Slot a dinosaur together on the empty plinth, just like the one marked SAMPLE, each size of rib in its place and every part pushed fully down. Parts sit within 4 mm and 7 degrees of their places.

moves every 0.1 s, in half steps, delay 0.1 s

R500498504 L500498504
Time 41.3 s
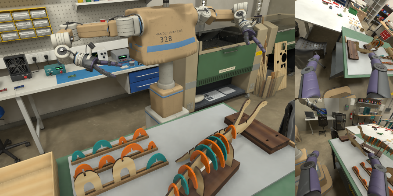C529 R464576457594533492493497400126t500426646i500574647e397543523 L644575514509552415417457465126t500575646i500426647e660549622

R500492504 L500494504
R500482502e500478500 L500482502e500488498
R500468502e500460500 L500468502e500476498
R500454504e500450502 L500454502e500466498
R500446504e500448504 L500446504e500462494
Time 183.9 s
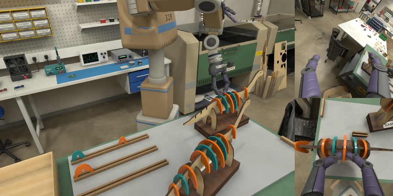C529 R583609450519590460412498453006t500489645i500511646e555507444 L636545578560552440457457420126t500575646i500426647e580521671

hold
R493490502
R488474508
R471466508500504500500t500499500
R445472503502508501500t500498500e494478493
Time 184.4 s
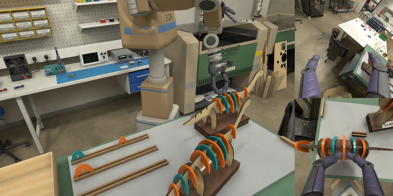C529 R580605451519590460411498454008t500488645i500513646e555504444 L636545578560552440457457420126t500575646i500426647e580521671

R424486491504514501500t500497501i500501501e487484482
R411500481506524502500
R410510477506534502500
R417514477507538503500
R425516478507538503500
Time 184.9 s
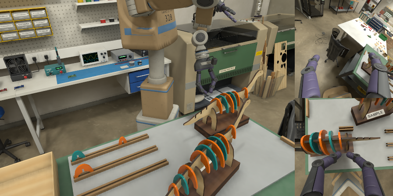C529 R559605447509592461403500476012t500486646i500514647e551504437 L636545578560552440457457420126t500575646i500426647e580521670

R426516476506538500500
R426516476506538500500
R426516476506538500500
R425516478504538500500
R425516478502538501500
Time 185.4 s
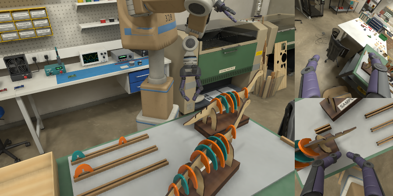C529 R541610442498594465400500508012t500486646i500514647e542509427 L636545578560552440457457420126t500575646i500426647e580521671

R426516476502540501500e465514463
R423516477503540499500
R425516478501538498500
R425516478500538500500e438526460
R425516478499538502500e428530458
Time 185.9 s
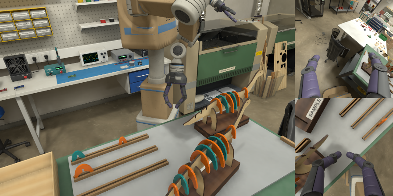C529 R522615436486594470410501543012t500486646i500514647e529514417 L636545578560552440457457420126t500575646i500426647e580521671

R426516476497538501500e425526461
R426516476497538501500e420522468
R426516476497538503500e415520470
R425518478496538505500e411522475
R427518479496538505500e413518482
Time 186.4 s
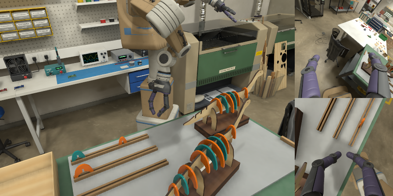C529 R502619430474593475430500572012t500486646i500514647e507521408 L636545578560552440457457420126t500575646i500426647e580521671

R423520477497538503500e408510489
R417526475497536503500e395512495
R417532475499528504500e407512503
R424540476499518504500e426508504
R446538480497510501500e455510507
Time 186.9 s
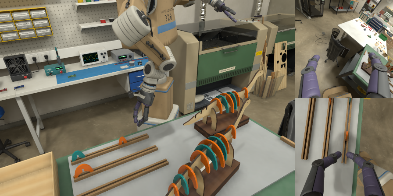C529 R479629423463591483456500590012t500486646i500514647e483524407 L635545578560552440457457420126t500575646i500426647e580521671

R468530488e482508504
R484520496e496504500
hold
R499500502
R499498502
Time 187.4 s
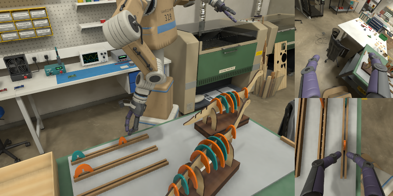C529 R474634421463591482458500591012t500486646i500514647e481525408 L636545578561552440457457420126t500575646i500426647e580521670

hold
hold
hold
R500498504
hold
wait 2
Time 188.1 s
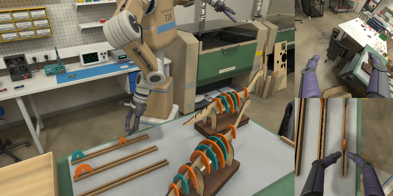C529 R475634422463591482458500591012t500486646i500514647e481526408 L636545578561552440457457420126t500575646i500426647e580521670

R493514497t500498500i500502500
R485532494
R479542492
R479542494
R484530496
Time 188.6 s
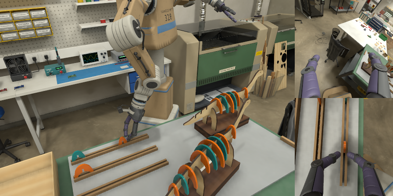C529 R471643420462591482458500591016t500484646i500516647e483530408 L636545577560552440457457420126t500575646i500426647e580521670

R490518498501500498500
R496508499
hold
hold
R497498501
hold
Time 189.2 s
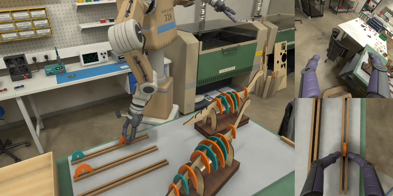C529 R470645419463591483458500591016t500484646i500516647e484531409 L636545578561552440457457420126t500575646i500426647e580521670

Rt500505500i500495500
hold
Rt500505500i500495500
Rt500505500i500499500
Rt500505500
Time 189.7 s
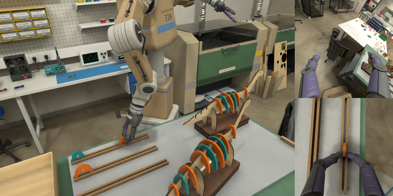C529 R470645420463591483458500591007t500489646i500513647e483531409 L636545578561552440457457420126t500575646i500426647e580521670

Rt500505500
R499494502t500505497i500490496
R499478502t500513492i500476488
R500460500t500522486i500464479
R511448493500496500500t500523486i500465478
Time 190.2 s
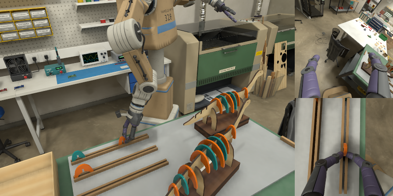C529 R470642419463591483458500591000t500493645i500510646e481528408 L636545577561552440457457420126t500575646i500426647e580521670

R525444484500492500500t500522487i500466479
R544448474499482502500
R558456466499472502500
R558468464499466502500
R553474467499462502500
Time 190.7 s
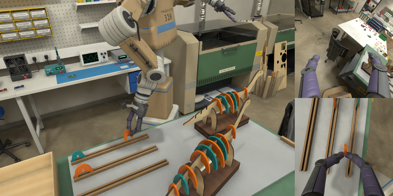C529 R481629413467591477444500583000t500494645i500509646e479522407 L636545578561552440457457420126t500575646i500426647e580521670

R550480470499464502500
R549480471499464502500
R549480471497464501500
R552480477497462501500
R554478482500464500500
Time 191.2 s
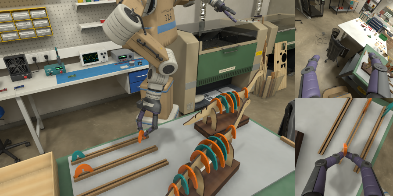C529 R495624404475591467419499559000t500494645i500509646e483522407 L636545577561552440457457420126t500575646i500426647e580521670

R554478486500464500500
R554478493498464499500
R556476500497464501500
R557476508499464502500
R554476516500464500500
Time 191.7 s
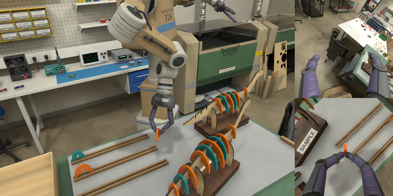C529 R511619402487591460404498529000t500494645i500509646e488521406 L636545577561552440457457420126t500575646i500426647e580521671

R553478524500462500500
R549478529499462502500e537496497
R547478535499464502500e549490499
R544480538500466500500e549486501
R542480541500464500500e554484505
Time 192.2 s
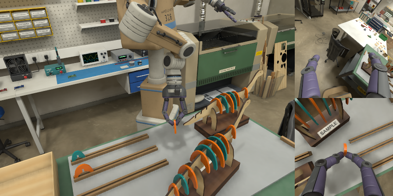C529 R525613409500591458400498495000t500494645i500509646e498519406 L636545578561552440457457420126t500575646i500426647e580521671

R541482543500464500500e557484508
R543482546499464502500e562488511
R546484549499466502500e572486514
R550490555500470500500e585486523
R550500555500478500500e594488533
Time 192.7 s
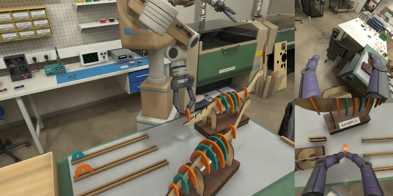C529 R538609421513590460407497463000t500494645i500509646e516516410 L636545578561552440457457420126t500575646i500426647e580521671

R535514539500488500500e568502530
R518526522500494500500e535516520
R504528508
R497520501
R496510500
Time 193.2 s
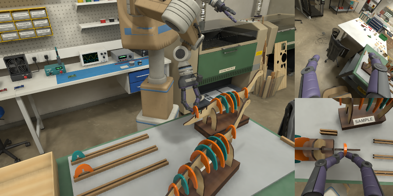C529 R545615428516590461411496455000t500494645i500509646e526519415 L636545578560552440457457420126t500575646i500426647e580521671

hold
hold
hold
R500500500
R500506500499498502500
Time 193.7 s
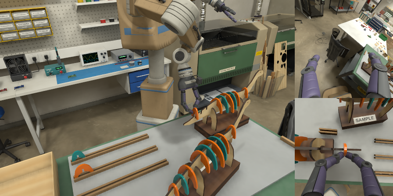C529 R545616428517591461411497455000t500494645i500509646e526519415 L636545578560552440457457420126t500575646i500426647e580521671

R500508500
R500508500
R500508500
R498510499
R497510501
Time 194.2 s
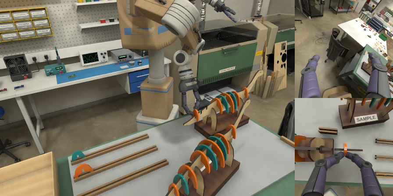C529 R546619428516591461411496454000t500494645i500509646e526521415 L636545578560552440457457420126t500575646i500426647e580521671

R496510500
R498508499
R498508499
R497510501
R497510501
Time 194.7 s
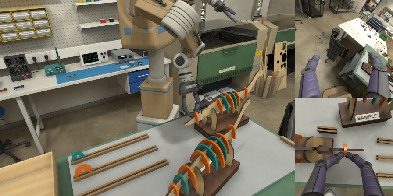C529 R546622428516591461411496454000t500494645i500509646e526523416 L636545578561552440457457420126t500575646i500426647e580521671

R496508499
R496508499
Re494508500
R497500501
R497500501
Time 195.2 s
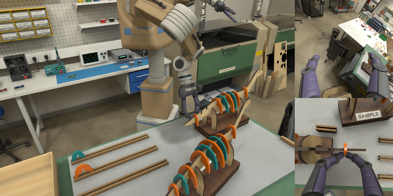C529 R545624428516590460411495454000t500494645i500509646e525525415 L636545578560552440457457420126t500575646i500426647e580521671

hold
hold
Rt500519490i500471483
Rt500508496i500487494
Rt500499500i500501500
Rt500497500i500503500
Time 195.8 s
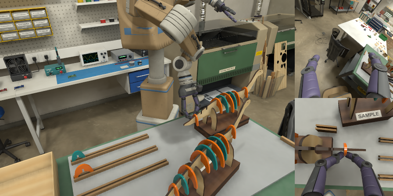C529 R545624428516591461411496454001t500493645i500510646e525525415 L636545578560552440457457420126t500575646i500426647e580521671

Rt500497500i500503500
hold
R497496501
R493484506t500497500
R489468511t500496501
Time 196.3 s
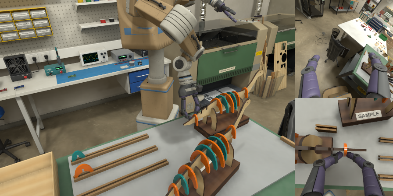C529 R545624428516591461411496454007t500490645i500514646e525525416 L636545578560552440457457420126t500575646i500426647e580521671

R478458507
R467456498500504500500t500498501
R450468475499510502500i500501500e471472481
R433486451497518501500t500499500
R426500440498528499500
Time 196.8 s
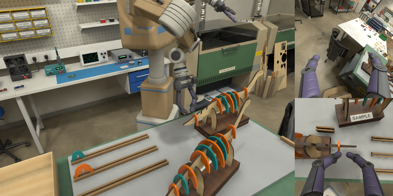C529 R537615426514591460409496458012t500486646i500514646e518519411 L636545578560552440457457420126t500575646i500426647e580521670

R427504438498534499500
R431506444500536500500
R434504449501536498500e400500488
R434504454499536497500e406504495
R431504455498536499500e415504500
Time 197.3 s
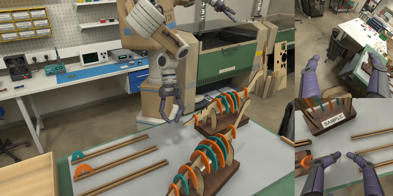C529 R518616411502590457401497489013t500485646i500514646e491519406 L636545577560552440457457420126t500575646i500426647e580521670

R429504456498538499500
R426504457500538500500
R427504462501536498500
R423504467499536497500
R423504473498536499500
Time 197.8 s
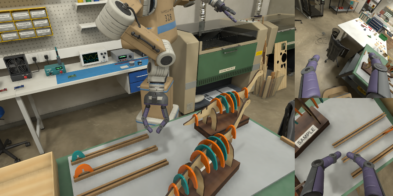C529 R499618399488590459403497523013t500485646i500514646e471517408 L636545577560552440457457420126t500575646i500426647e580521670

R420506479498538499500
R419504482498538499500
R421504489501536498500
R420504498501536498500
R417504505498536499500
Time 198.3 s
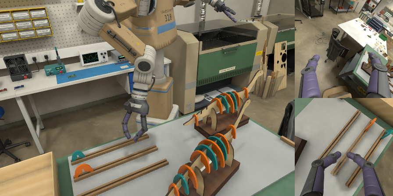C529 R477620394475590465417498555013t500485646i500514646e459514413 L636545577560552440457457420126t500575646i500426647e580521670

R417504511498536499500
R419504517498536499500
R419504521501536498500e482478513
R419504521501536498500
R411506520500534500500
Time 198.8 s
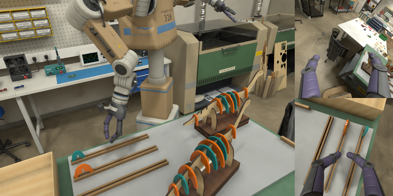C529 R455622398465590475440499580013t500485646i500514646e452509417 L635545577561552440457457420126t500575646i500426647e580521670

R404512522498530499500e491482507
R413522516498522499500e514490492
R431534508500512500500e534512478
R457534501e543524478
R477528498e535522481
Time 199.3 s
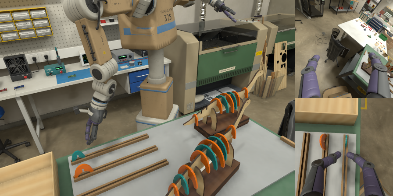C529 R433630401461590482458500591013t500485646i500515646e457510414 L635545578561552440457457420126t500575646i500426647e580521670

R490516498e521516491
Re508506496
hold
hold
R492512499t500498500i500501500
